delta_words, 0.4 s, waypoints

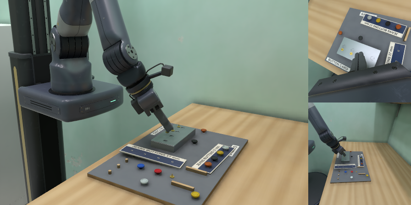R 42 299 766, 55 83 7, 13 0 -99, 0. Camera 355, 0 29 96, 100 -2 0

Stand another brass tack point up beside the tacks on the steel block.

R down 5 away 1 close 1
